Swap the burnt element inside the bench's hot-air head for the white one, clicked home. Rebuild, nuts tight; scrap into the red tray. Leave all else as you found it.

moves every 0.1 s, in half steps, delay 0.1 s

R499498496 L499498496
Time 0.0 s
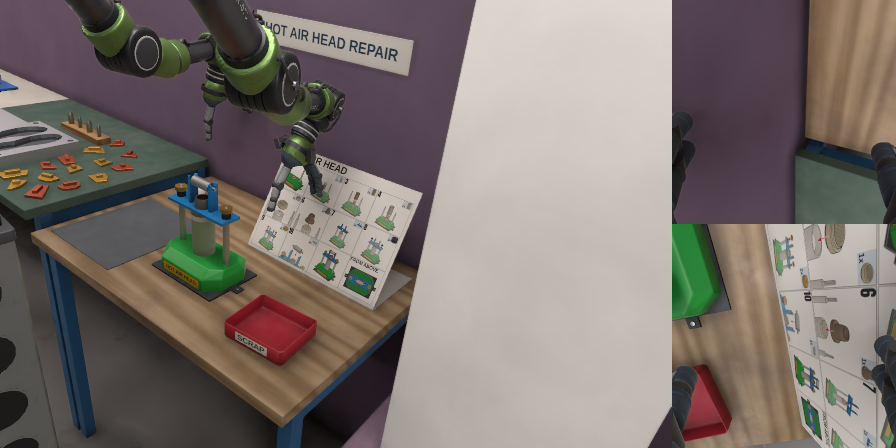C528 R493627525501600499568500573126t500425646i512574647m488574647e478546459 L437614618519588544436545437126t500575645i512426647m488426647e401552525

hold
Rt500502500i500498500m500498500 Lt500497500i500503500m500503500
R500500494502496496500t500511500i500489500m500489500 L502494493500506500500t500489500i500511500m500511500
R499506493503488492500t500512500i500488500m500488500 L503490486500512500500t500488500i500512500m500512500
R497512491506476486500t500511499i500489499m500489499 L506484478501524501500t500489500i500511500m500511500
R497516489506466480500t500510499i500490499m500490499 L509478466501534504500t500489500i500511500m500511500
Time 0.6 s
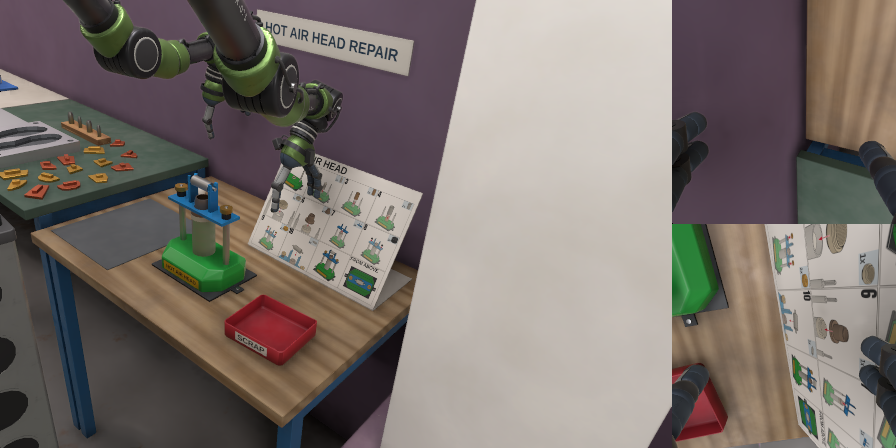C528 R493628524503600500565498576110t500436646i512563647m488563647e477546458 L437613617520588543434545440110t500564646i512437647m488437647e401552525

R496518487508454473500t500511500i500489500m500489500 L514470456503546506500t500489500i500511500m500511500
R496516484509444466500t500512500i500488500m500488500 L520464445503556509500t500489500i500511500m500511500
R495510483508436462500t500512500i500487500m500487500 L525456440504562510500t500489500i500511500m500511500
R498502483508434462500t500512500i500488500m500488500 L528452434505566511500t500489500i500511500m500511500
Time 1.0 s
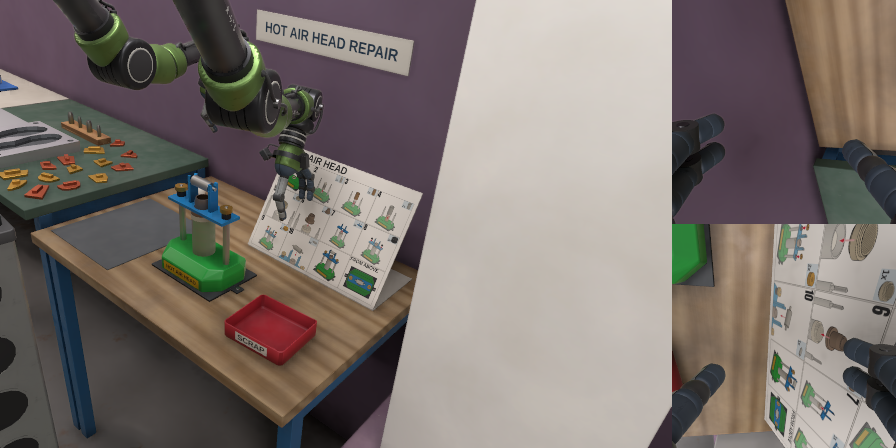C528 R493631523517598508542486590084t500449646i512550647m488550647e471552453 L440609610528588538419543460085t500552646i512450647m488450647e400557519

R499492482507432461500t500503500i500498500m500498500 L528450431504566513500t500489500i500511500m500511500
R502482479505432462500t500513499i500490500m500490500 L528450428505566514500t500494500i500505500m500505500
R501468475502432462500t500505500i500496500m500496500 L528448428507564516500t500499500i500501500m500501500
R504456469499432462500t500512498i500490499m500490499 L529446426507564516500t500494499i500505499m500505499
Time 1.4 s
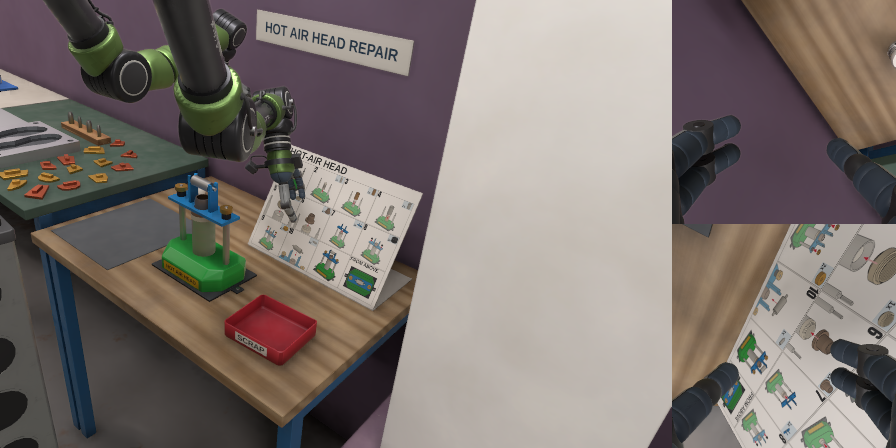C528 R493629521533592521500478597063t500460645i512540647m488540647e463562443 L445601599534590528407537494064t500541646i512460647m488460647e399562512

R508442465497432465500t500499500i500499500m500499500 L526446426505564517500t500481496i500514498m500514498
R514430456495430466500i500501500m500501500 L526444423507564519500t500497500i500502500m500502500
R522418451494432473500 L523446423507564519500t500504501
R532410447493434481500 L523446423507564519500
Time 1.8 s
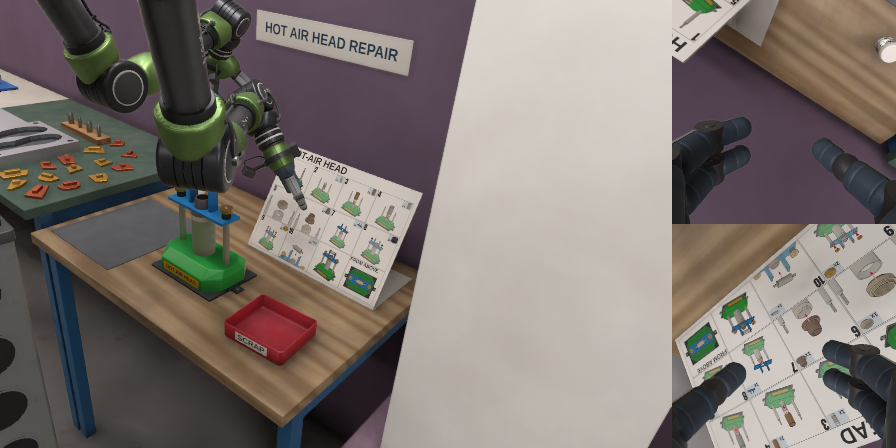C528 R494621517539586533464482591056t500463645i512536646m488536646e459569428 L449593588534592520408529525044t500529644i512468646m488468646e399565505

R542408451493436496500 L520448423505564520500i500497500m500497500
R549408456493440507500 L519448424505566520500t500502500
R554408467497440517500 L516452427504564518500
R556408477501438524500 L514454428504564518500
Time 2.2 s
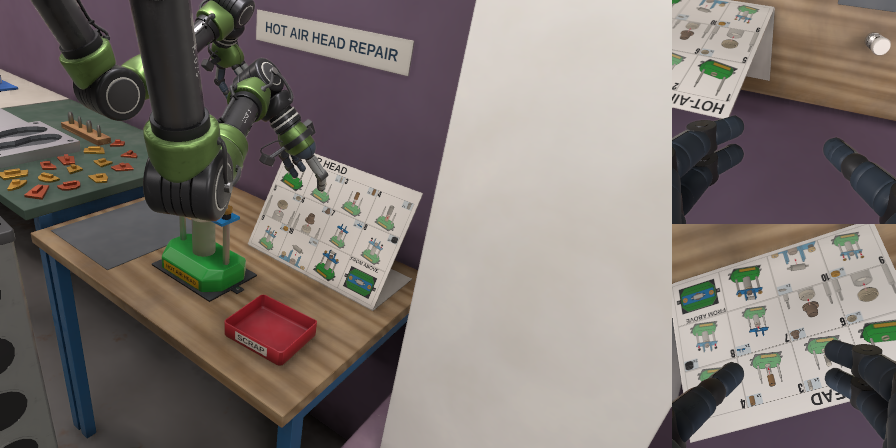C528 R501605509526586543429487569060t500461645i512538646m488538646e459573414 L452584574529595511423516562059t500539646i512462647m488462647e400567499

R554406484504434524500 L511456431504564518500
R553404486505432520500 L509456434504564518500
R550404480503428511500 L507458435504564518500
R547408474499426501500 L507460438504566518500
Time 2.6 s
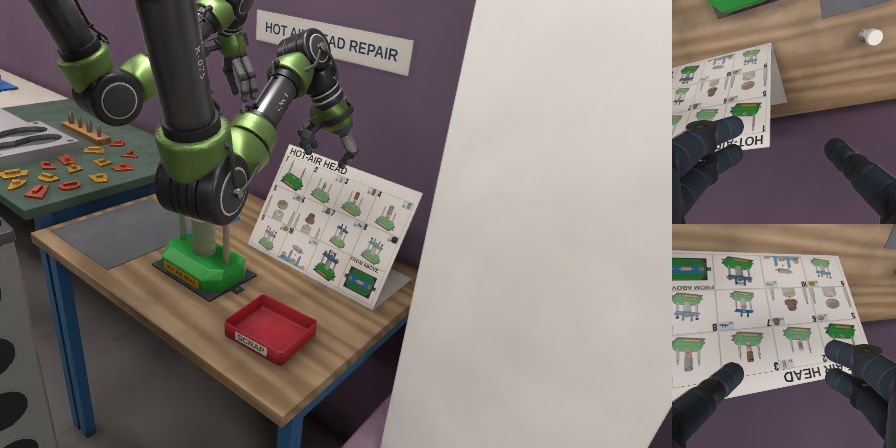C528 R508592507500588548413476543060t500461645i512538646m488538646e464573413 L454577564522597504446509584060t500539646i512462647m488462647e400568495

R543416467493426493500 L507464444502566517500
R539426457488428484500 L507466449504566516500
R535436450481430477500 L508468453503564514500
R534444446475432471500 L508470456503566514500
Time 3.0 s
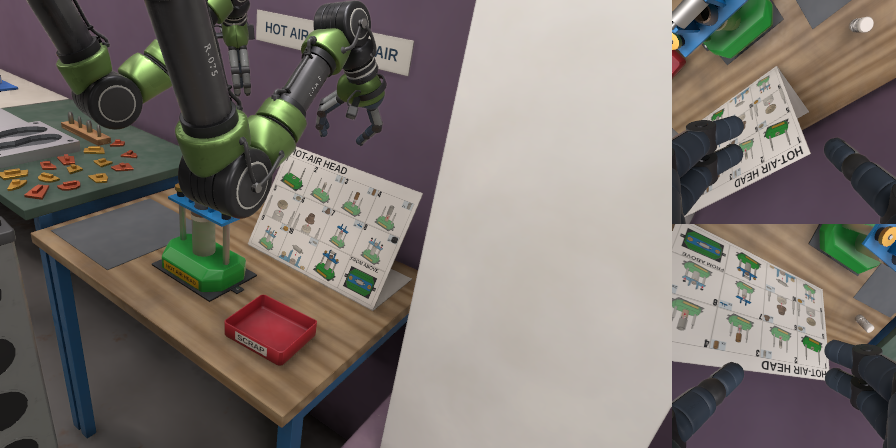C528 R516576501481590540402480500060t500461645i512538646m488538646e470571418 L456571554512599500485502599060t500539646i512462647m488462647e401569492

R531452443470434468500 L508472462504566513500
R528456440468438467500 L511474465504566513500
R525462443467446468500 L511478471504560510500
R521466447467454471500 L510482476503554509500
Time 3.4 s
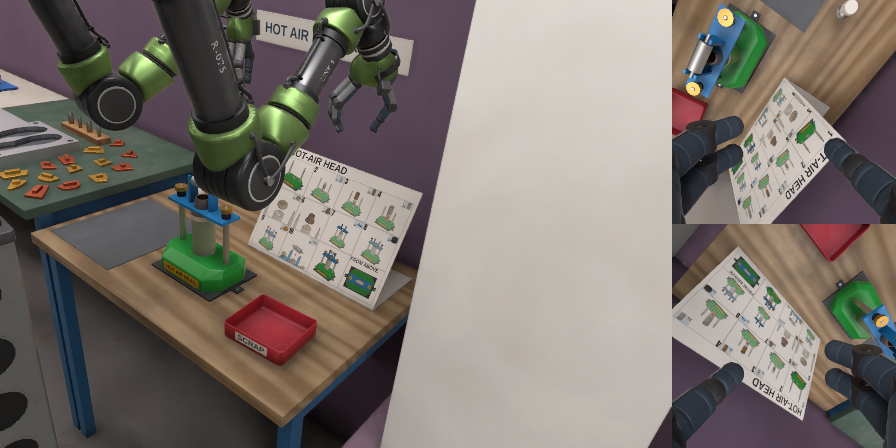C528 R522569491487597518406494466060t500461645i512538646m488538646e475570421 L457566548503600499522501598060t500539646i512462647m488462647e402569491

R516472459472464477500 L509486483503542506500
R511480468478474483500 L507490487503532503500
R506488480486484488500 L503492492501520501500
hold
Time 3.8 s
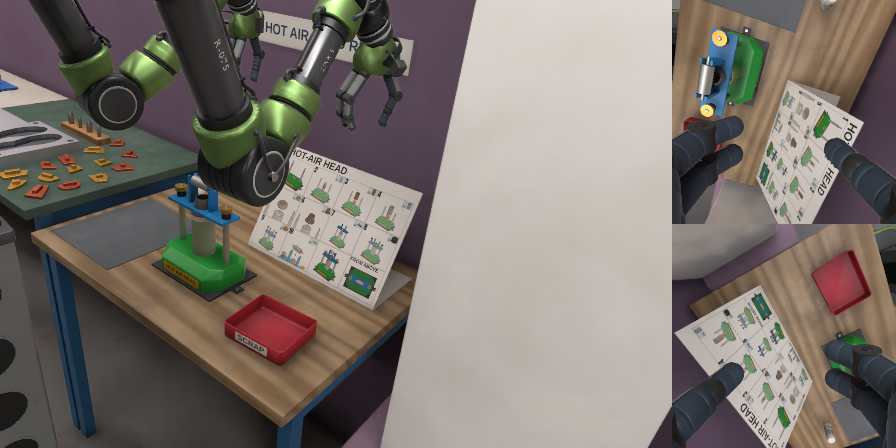C528 R525564484498600501414499449060t500461645i512538646m488538646e476569423 L459564545500600500545500590060t500539646i512462647m488462647e403569491

hold
R497498497
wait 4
R497498497 L497498497
R496498496
hold
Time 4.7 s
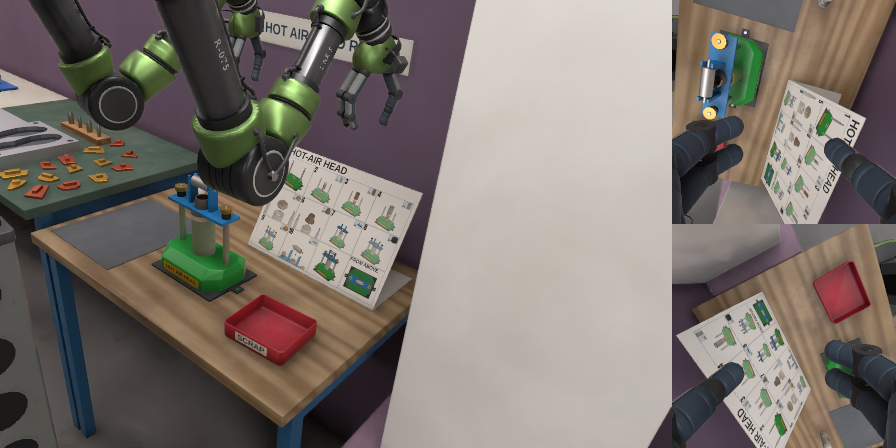C528 R525564483500600499415499447060t500461645i512538646m488538646e476569423 L459564545500600500547500588060t500539646i512462647m488462647e403569491

hold
hold
hold
B495504502
B485512506
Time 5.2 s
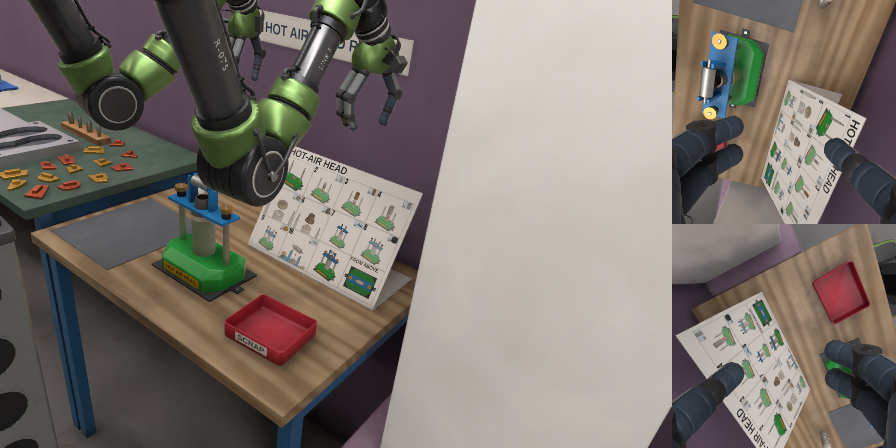C528 R525564483500600499415500447060t500461645i512538646m488538646e476569423 L459564545500600500547500588060t500539646i512462647m488462647e403569491

B472521510
B462529514
B456533516
B454535517
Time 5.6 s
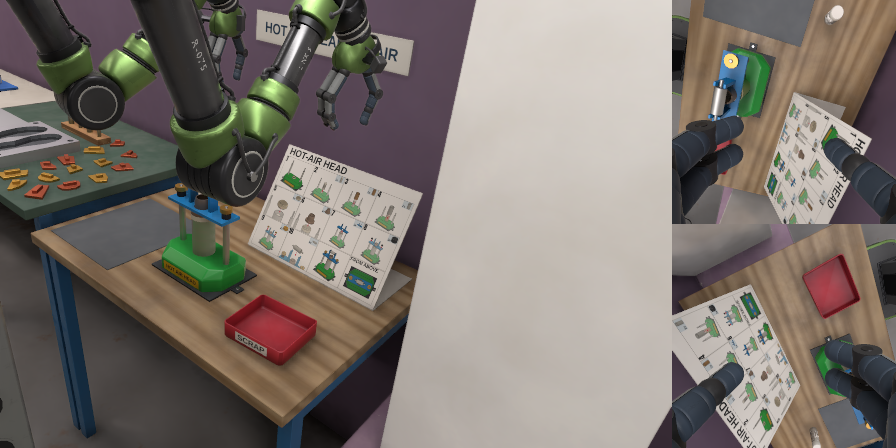C528 R512565484499600499417499445060t500461645i512538646m488538646e463569422 L445564544499600500545501589060t500539646i512462647m488462647e388569488

B456533516
B463528514
B474519510
B487510505
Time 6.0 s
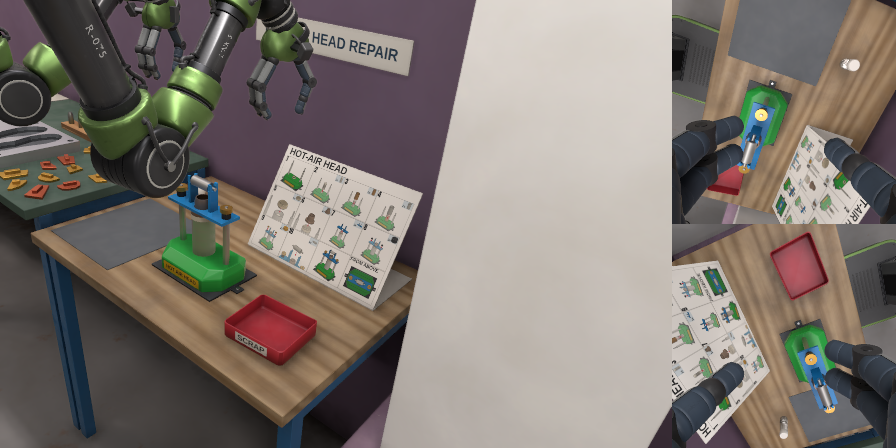C528 R482563485501600499419500441060t500461645i512538646m488538646e440569421 L412563541500600500540500592060t500539646i512462647m488462647e362569484

hold
hold
hold
hold
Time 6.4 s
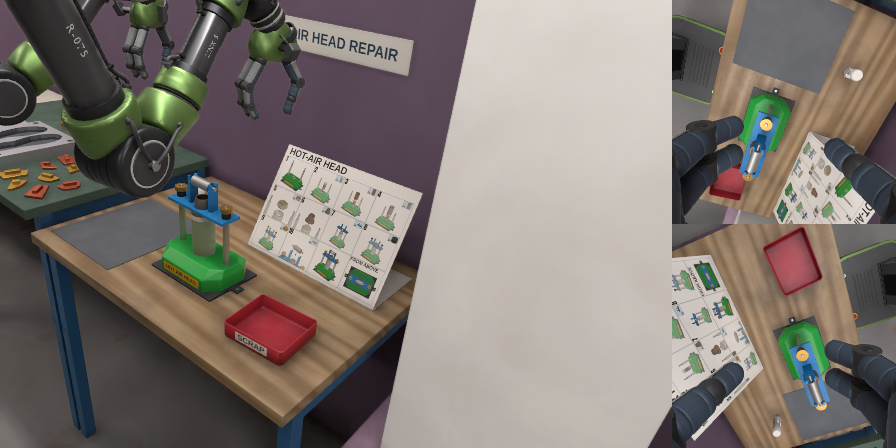C528 R480564485500600499420499440060t500461645i512538646m488538646e436569421 L409564541500600500540500592060t500539646i512462647m488462647e358569483

hold
L487496493
hold
hold
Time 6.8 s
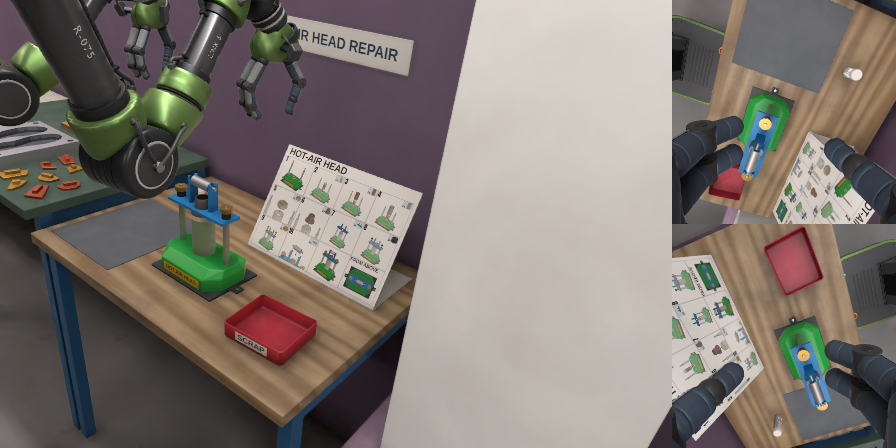C528 R479564485500600500420500440060t500461645i512538646m488538646e436569421 L409564541500600500539500592060t500539646i512462647m488462647e357569482

hold
hold
hold
hold
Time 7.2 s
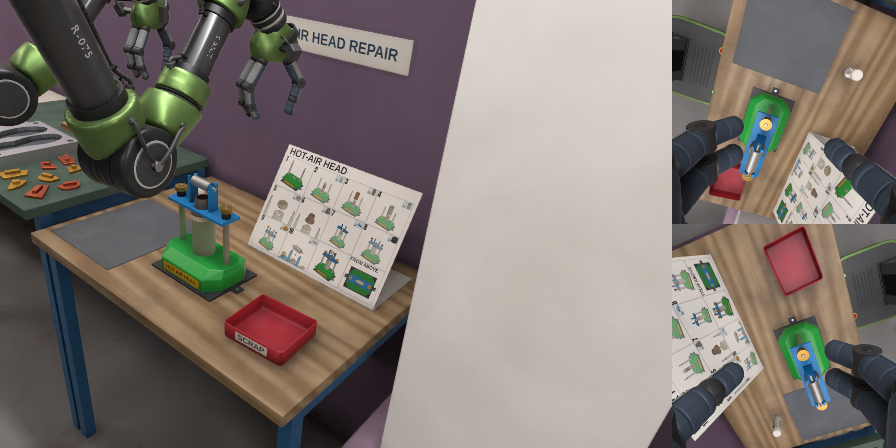C528 R480564485500600499420499440060t500461645i512538646m488538646e436569421 L409564541500600500540500592060t500539646i512462647m488462647e357569482

hold
R497502497 L497502497
R499512499e501512501 L499512499e501512501
R500528500e503528503 L500528500e503528503
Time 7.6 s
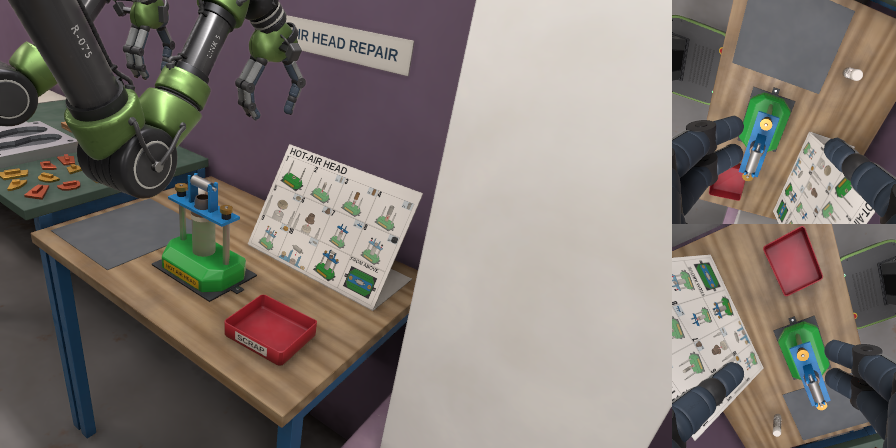C528 R480564485500600499420500440060t500461645i512538646m488538646e436569421 L409564541500600500540500592060t500539646i512462647m488462647e357569482

R500544500e501544501 L500544500e501544501
R499558499e499554499 L499558499e497554497
R499564499e497558494 L499564499e496556496
R497562497e499556496 L497562497e497556497
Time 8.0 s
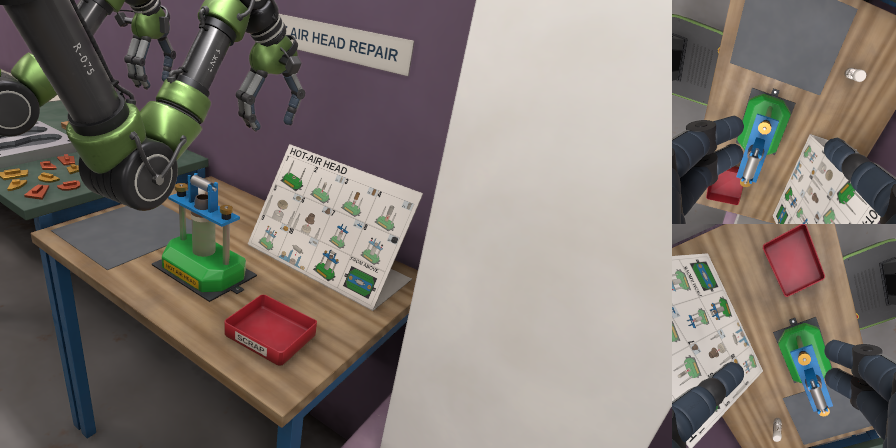C528 R480570485500600499420499440060t500461645i512538646m488538646e435575421 L409570541500600500540500592060t500539646i512462647m488462647e357575482

R497556497e500554500 L497554497e500554500
R499552499e501554501 L499552499e501554501
R499552499e503554503 L499552499e503554503
R499554499e501554501 L499554499e501554501
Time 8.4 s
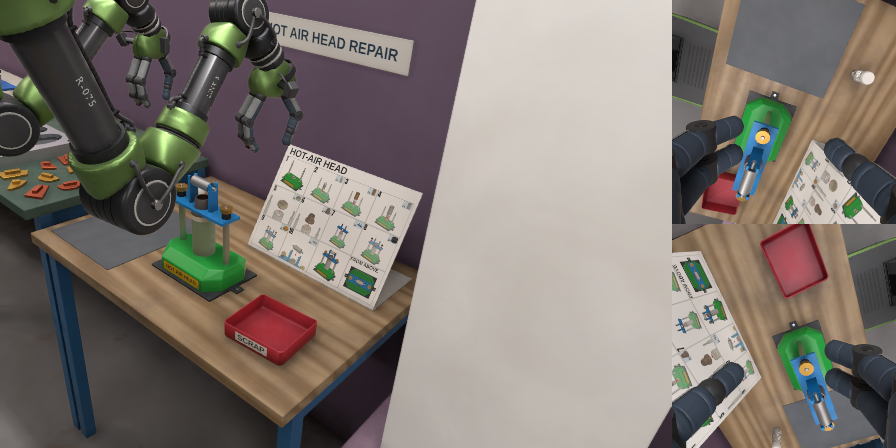C528 R480581485500600499420499440060t500461645i512538646m488538646e435584420 L409580541500600500540500592060t500539646i512462647m488462647e356584482

R499554499e501554501 L499554499e501554501
R499554499e501554501 L499554499e501554501
R499550499e503554503 L500552497e503554503
R500550497e503554503 L500552497e503554503
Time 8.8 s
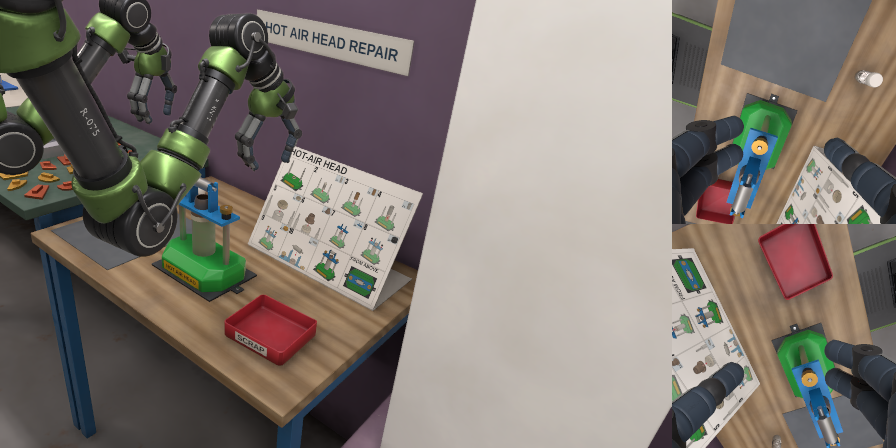C528 R480589485500600499420499440060t500461645i512538646m488538646e435593420 L409589541500600500540500592060t500539646i512462647m488462647e356593482

R500548497e503554503 L499548499e504552504
R500542497e504550507 L499542499e507550507
R499530499e505538509 L499528499e507538507
hold
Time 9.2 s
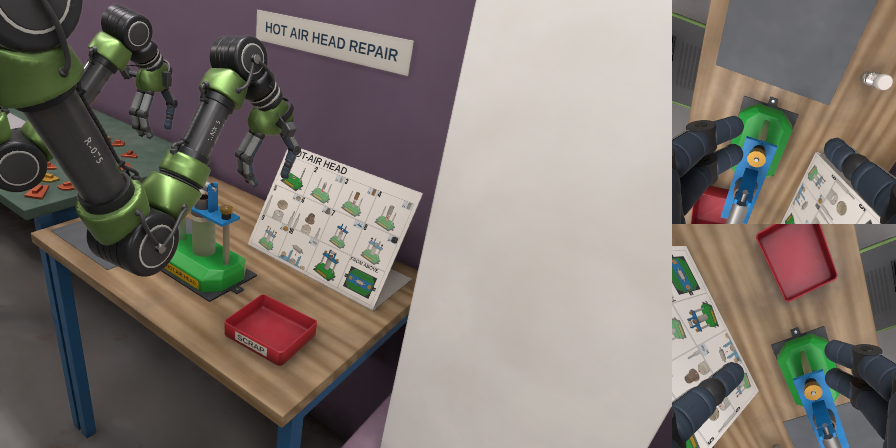C528 R480598485500600499420500440060t500461645i512538646m488538646e435602420 L409598541500600500540500592060t500539646i512462647m488462647e357602482

hold
R497500497
hold
hold
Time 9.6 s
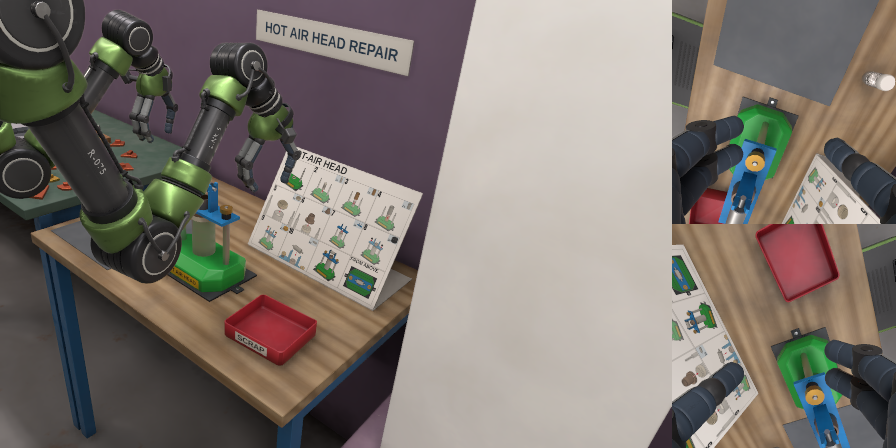C528 R480600485500600499420500440060t500461645i512538646m488538646e436605421 L409600541500600500540500592060t500539646i512462647m488462647e357605483

hold
R489506505500506500500t500503500i500497500m500497500 L509510489500506500500t500496500i500503500m500503500
R476516515500512500500t500511500i500488500m500488500 L522522476500514500500t500488500i500511500m500511500
R456528529500522500500t500508499i500494499m500494499 L542538457500526500500t500491498i500506499m500506499
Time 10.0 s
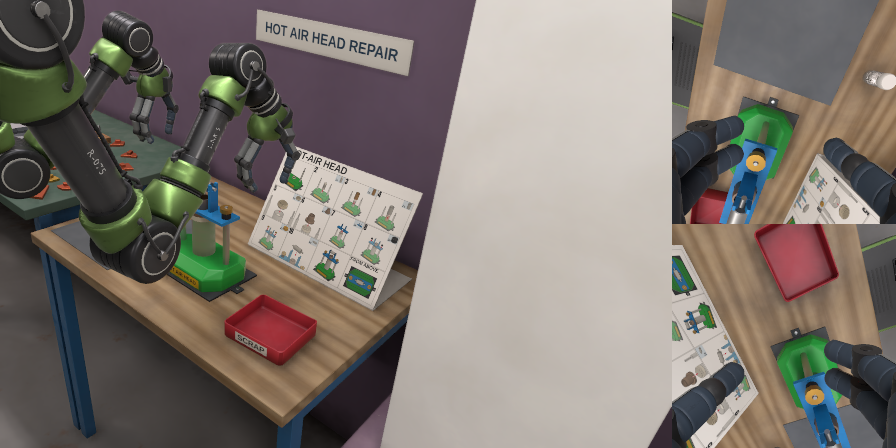C528 R479600485500600499419499441057t500463645i512537646m488537646e435605421 L410601540500600500541500591057t500537646i512463647m488463647e357605482

R441538537500532500500t500502500i500498500m500498500 L555552445500534500500t500498500i500502500m500502500
R430546545501538499500t500502500i500498500m500498500 L565562435500540500500t500497500i500505500m500505500
R425550549501540499500t500514497i500489498m500489498 L564568436499540499500t500487497i500510498m500510498
R427554548501538499500t500502500i500497500m500497500 L556568446500536497500t500497500i500502500m500502500
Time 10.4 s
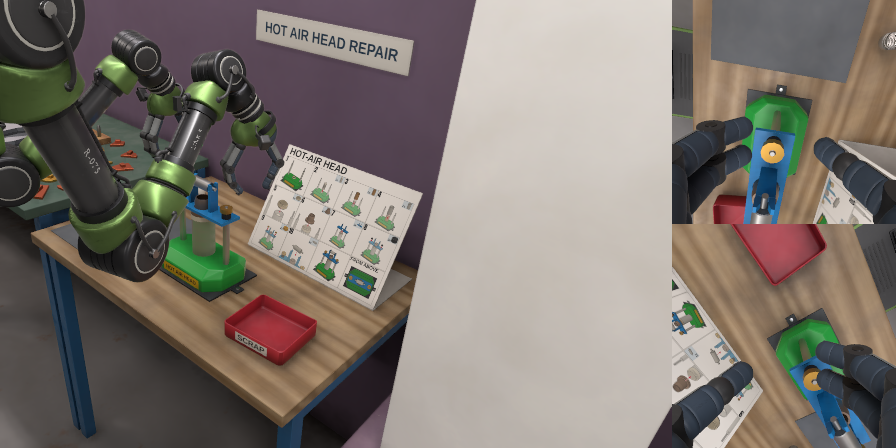C528 R470607492500600500410500457044t500469645i512531646m488531646e431605422 L419609531499600500557501582042t500530645i512470646m488470646e356607477

R434554544500532500500t500505500i500496500m500496500 L542566460500528497500t500493498i500505499m500505499
R447556534500522500500t500496502i500501501m500501501 L527556474500520497500t500505501i500499501m500499501
R461556526500514500500 L515544483499512499500t500503501
R476548515 L506536492
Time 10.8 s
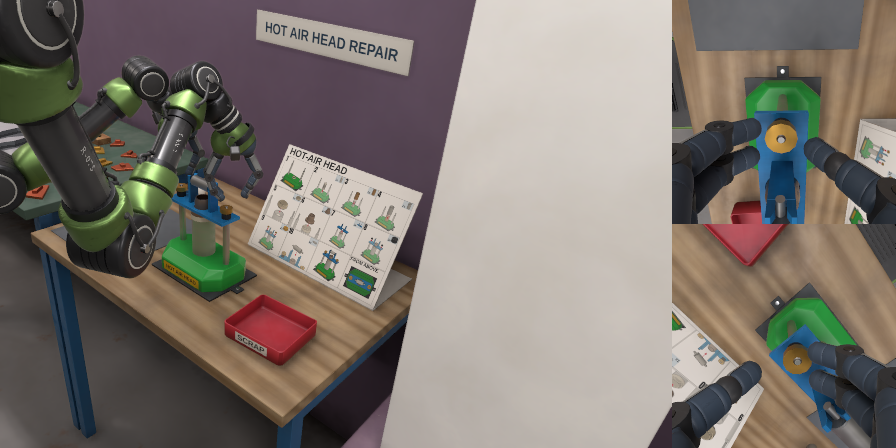C528 R459616499500600500404500473035t500474645i512526646m488526646e426606423 L426620525500600500570500572033t500525644i512475646m488475646e352608472

R486540508 L502532496500502500500
R493532501 L500524497
R496530498
R499522499
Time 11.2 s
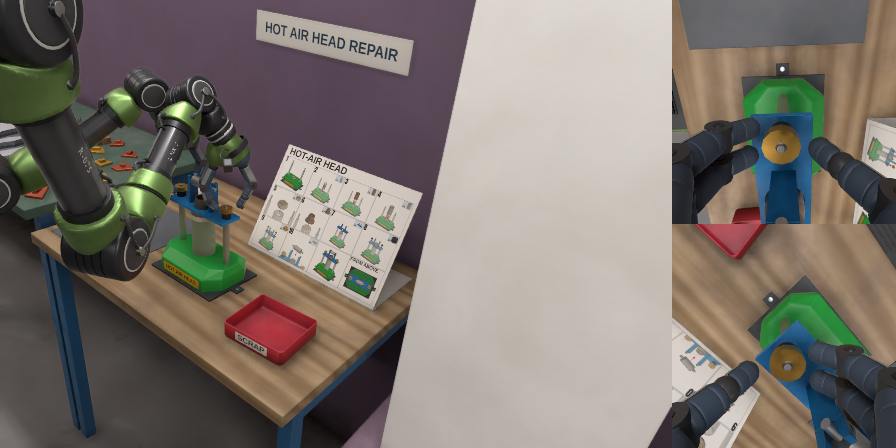C528 R457623501500600500403500475036t500473646i512526646m488526646e424606421 L426625525500600500571500571036t500527645i512474646m488474646e350609470

hold
hold
hold
R499498499
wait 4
R500498500
hold
hold
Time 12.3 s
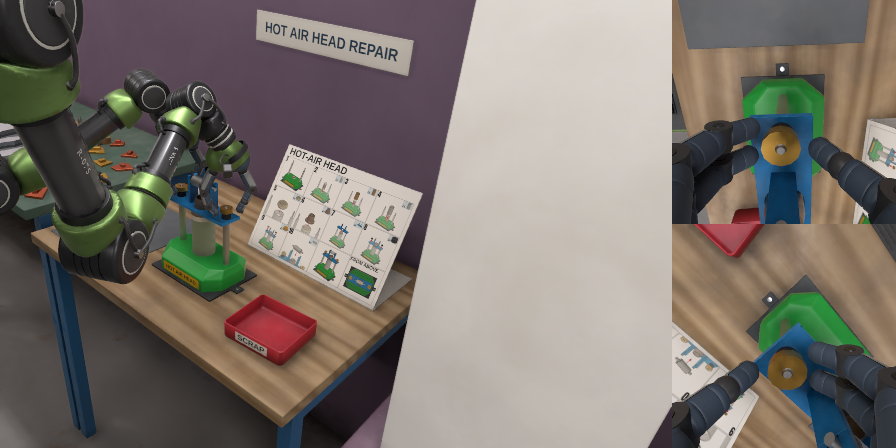C528 R457625501500600500403500474036t500473646i512526646m488526646e424607420 L426625525500600500571500571036t500527645i512474646m488474646e350609470

hold
R497498497t500504500i500497500m500497500 Lt500496500i500503500m500503500
Rt500505500i500490500m500490500 Lt500495500
Rt500505500i500494500m500494500 L497498497t500494498i500505499m500505499
R497498497t500505500i500496500m500496500 Lt500498500i500502500m500502500
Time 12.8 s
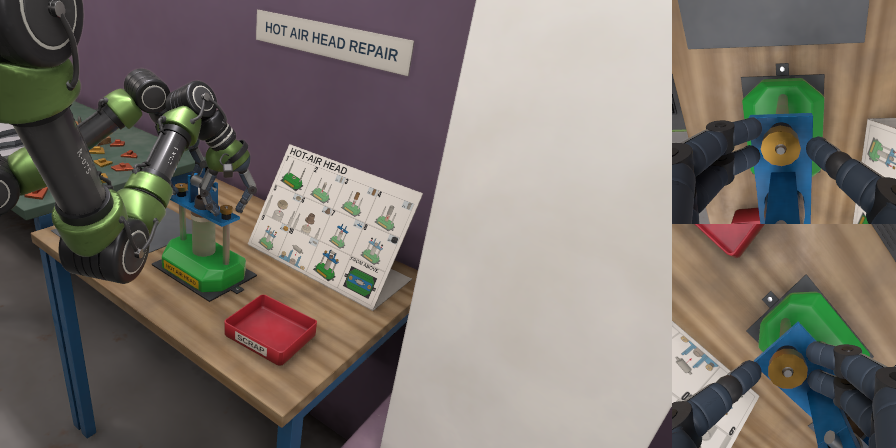C528 R457625501500600500403500474031t500475646i512523646m488523646e424607420 L426625525500600500571500571031t500524645i512476646m488476646e350609470

R499498496500498500500t500505500i500501500m500497500 L499498499500498500500t500496501i500504501m500504501
R500498497500490500500t500502499i500498499m500498499 L499498499500490500500t500498501i500503501m500503501
R499498499500454500500t500510496i500491498m500492498 L499498499500456500500t500496500i500504500m500504500
R499498499500414500500t500518492i500485495m500486495 L497498497500416500500t500495499i500503499m500503499
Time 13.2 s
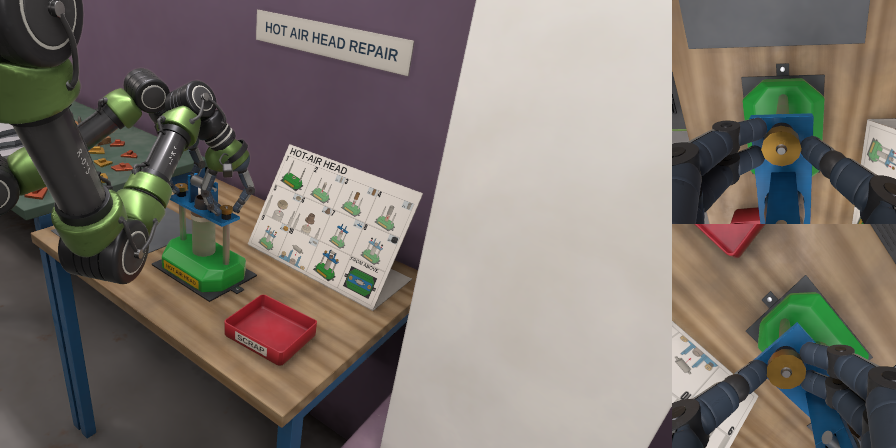C528 R457625501500600500404500473023t500480646i512520646m488519646e424607420 L426625525500600500570500572024t500520646i512480647m488480647e350609470

R499498499501382501500i500485495m500486495 L497498497501386501500t500486494i500510496m500510496
R499498499503376500500t500512496i500491497m500491497 L499498499503380500500
R499496499503406500500t500504499i500498499m500498499 L500498497503408500500t500497499i500502500m500503499
R499496499504452499500t500499500i500502500m500502500 L500496497503454500500t500503501i500497501m500499501
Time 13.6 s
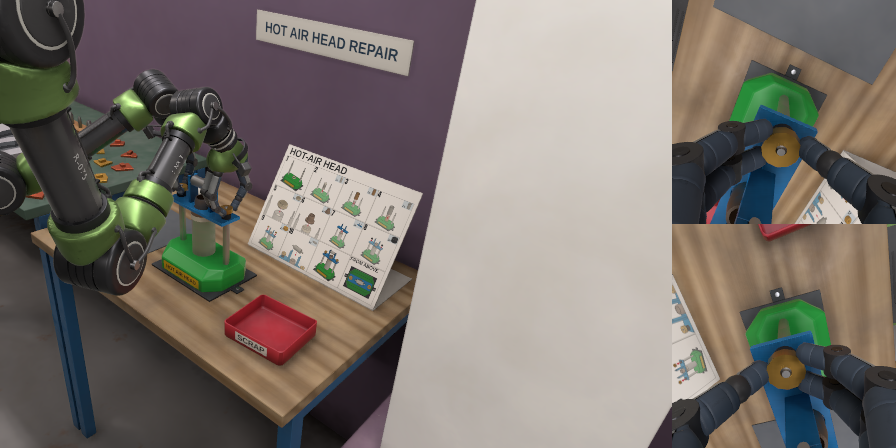C528 R457625501499600499432499426018t500482644i512517646m488516646e425608414 L426625525500600499524501597019t500518644i512483645m488481646e354608471

R500498497501520499500t500497500i500503500m500503500 L501496499500520500500t500505501i500495501m500497501
R500498497500570500500t500496500i500504500m500504500 L501498499500568500500t500505500i500494500m500496500
R499498499500572500500i500503500 L500498500500570500500t500504500i500495500m500496500
L497498500501544499500
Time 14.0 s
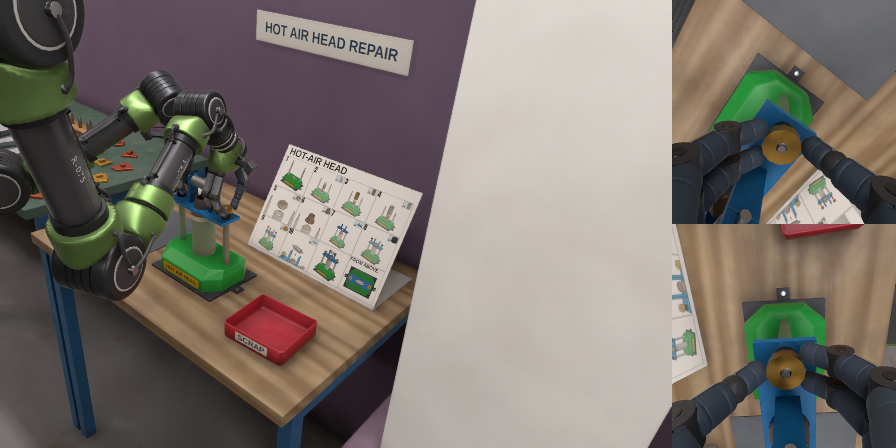C528 R457625501500600500436500423025t500478645i512521646m488520646e425609413 L426625524500600500518501598027t500522645i512479646m488478647e355608471

R500498500501518499500i500501500m500502500 L499498499m500499500
Rt500499500i500501500m500502500
Rt500499501
Rt500499501
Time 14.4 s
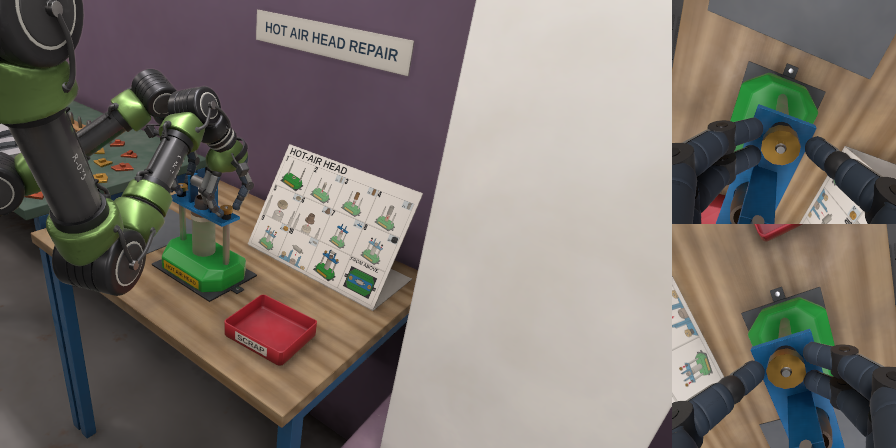C528 R457625501500600500422500437029t500477645i512523646m488522646e424608415 L426625525500600500537500593031t500525645i512476646m488476647e353609470

R499498499500502500500t500504501i500496501m500496501 L499500499500502500500t500495500i500504500m500506500
hold
Rt500505500i500496500 Lt500495500i500504500
Rt500502499i500499499m500499499 Lt500496500i500504500m500504500
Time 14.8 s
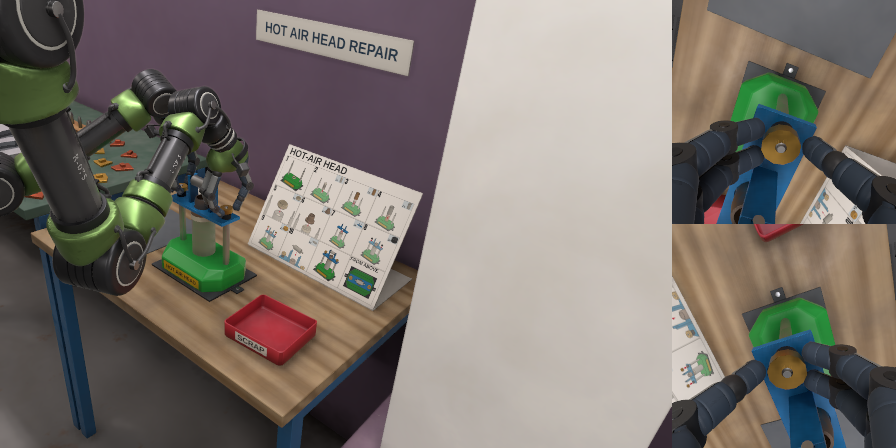C528 R457625501500600500422500438025t500479646i512521647m488521647e424608415 L426625525500600500538500593025t500521645i512478646m488480647e353609470

R499500499500476500500t500507497i500495498m500494498 L499498499500476500500t500499500i500500501m500502499
R497500497500434500500t500514494i500489496m500488496 L499498499500436500500t500493497i500505498m500507497
R499498499500418500500t500521490i500484494m500483494 L499498499500422500500t500487494i500510496m500512495
R497496500501438499500t500523489i500483494m500482493 L499498499500440500500m500511497
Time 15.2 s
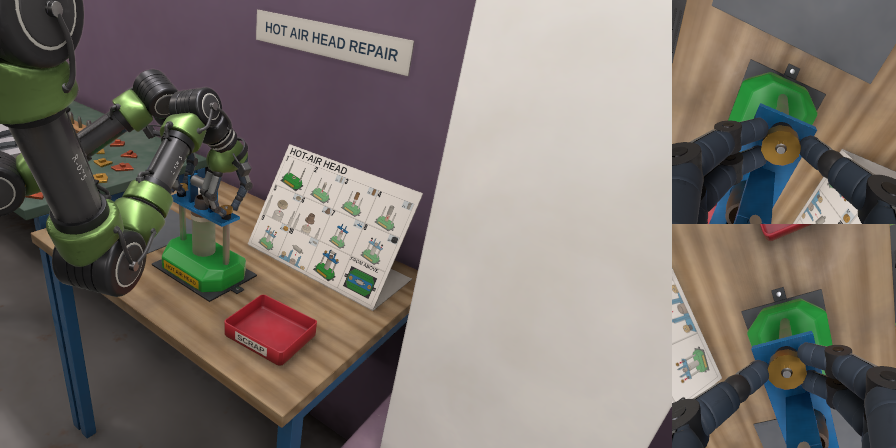C528 R457625501500600500430500429020t500481645i512518646m488519646e425608414 L426625525500600500526500596021t500519645i512480647m488481647e354608470

Rt500523489i500484494m500482493 Lt500487495m500511496
Rm500481493 Lt500484494i500512496m500514495
Li500513496
Rt500522490 Lt500483493m500515495
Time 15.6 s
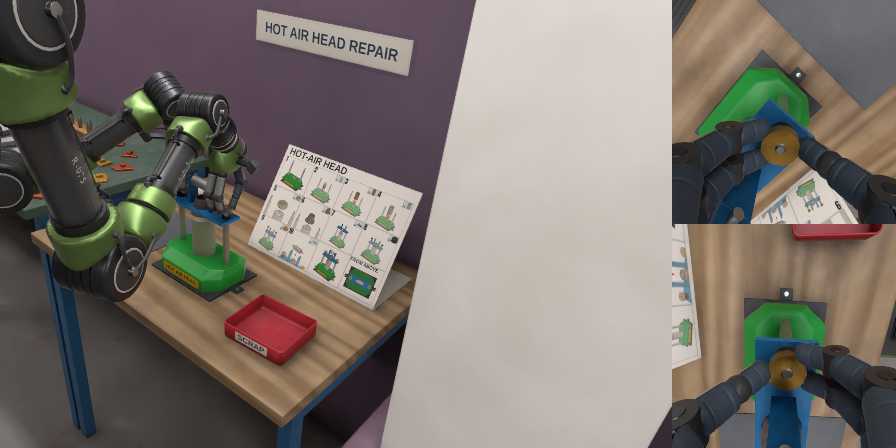C528 R457625501500600500451500413018t500482644i512516645m488518646e425609412 L426625525500600500500500600018t500517644i512481646m488482646e357607471

hold
hold
L499496499t500484494m500514495
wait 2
Rt500512496i500492497m500490497 Lt500492497i500506498m500507498
Rt500501500i500499500m500499500 Lt500500499i500501500m500501500
Rt500499500i500501500m500501500 Lt500501500i500499500m500499500
R499498499t500498500i500503500m500503500 L499496499t500502500i500497500m500497500
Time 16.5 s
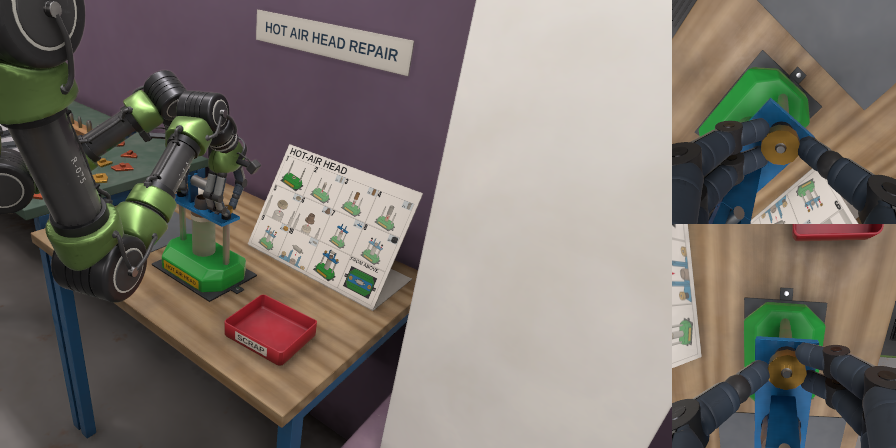C528 R457625501500600500452500413020t500481645i512517646m488519647e425609412 L426625525500600500500500600020t500519645i512481646m488482647e357607471

Lt500502500
hold
hold
Lt500501500m500498500
R499500496499524501500t500499500i500501500m500501500 L499500499500524500500t500503501i500499500m500497500
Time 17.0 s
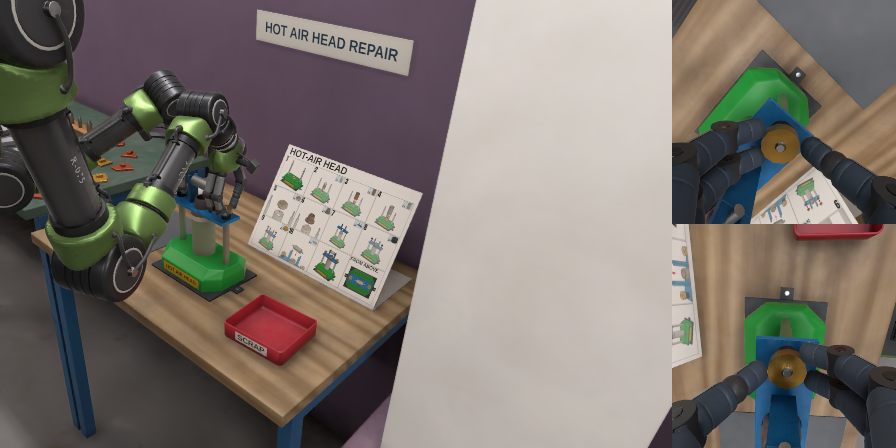C528 R457625501501600500452500412024t500479645i512520646m488522647e425609412 L426625525500600500500500600025t500521645i512478646m488479647e357607471

R499500496499566501500 L500500497500564500500i500498500
R490496498500582500500 L492496494500580500500t500503501
R474492502501564499500t500499500i500502500m500501500 L476492490501562499500
R459490501t500499500 L462490481
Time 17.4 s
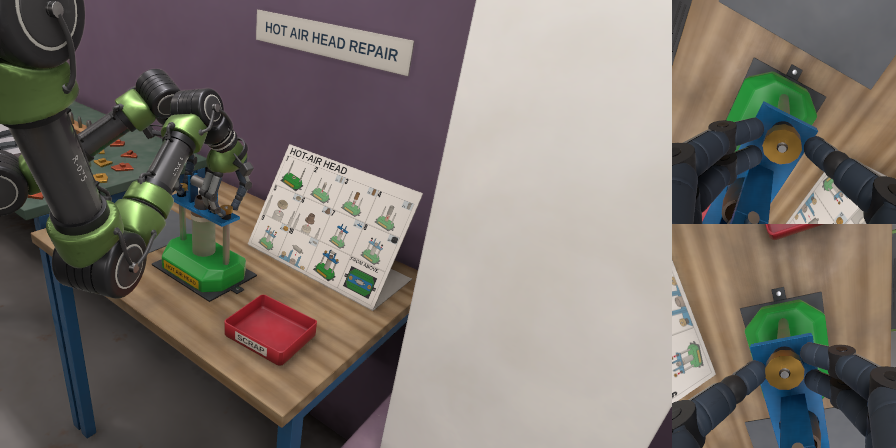C528 R456625501500600500427500432026t500478645i512521646m488522647e425609414 L426625524499600499531501595030t500524646i512476646m488477647e354608471

R448492495 L458492471
R448494480 L464496460
R458496462 L481498449t500497499
R480498447t500508498 L505498445t500495499
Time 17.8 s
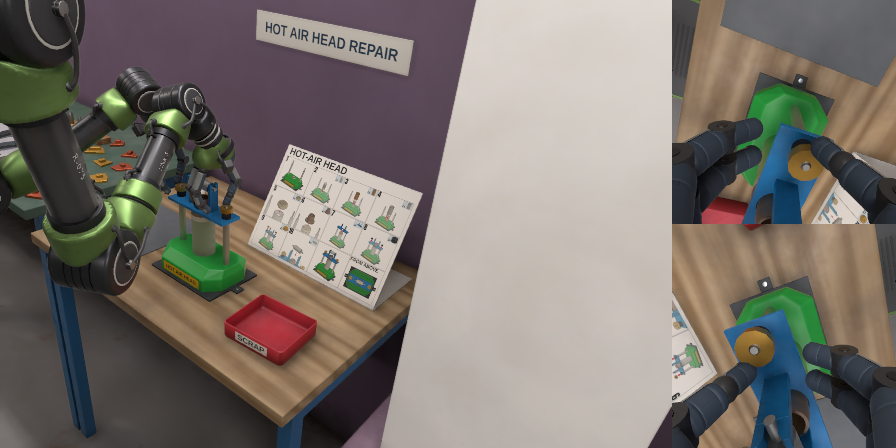C528 R449624501500600501421501439035t500471646i512522646m488523647e422609414 L420624521500600500539500592036t500529647i512476646m488476647e348610467

R508500439t500509498 L534498451t500494498
R536500451 L554498473t500495499
R554500476t500502500 L562498501
R552502508t500497501i500501501 L545500529
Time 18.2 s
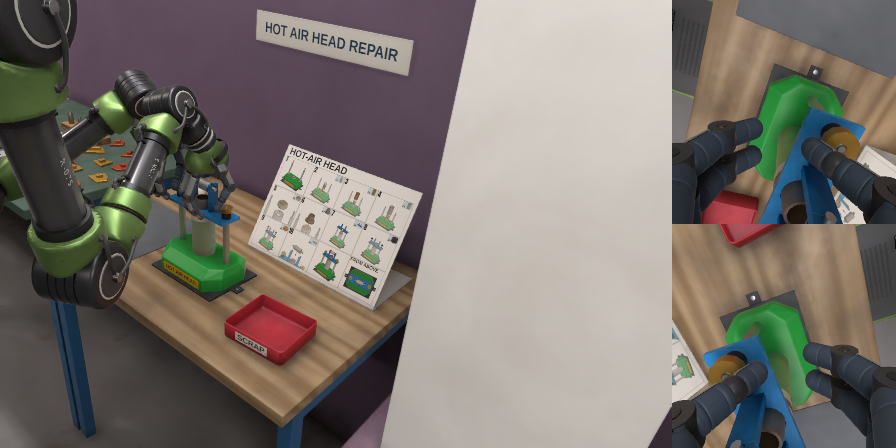C528 R450623492500600501421501439026t500480644i512522646m488523647e421610408 L424623514500600500539500592028t500521644i512476646m488476647e348610466

R536500535t500496501m500501500 L517500550t500504501
R512498547t500495501 L488498551t500505501
R486496549t500495501 L462498542t500506501
R462496539 L446500519t500506501
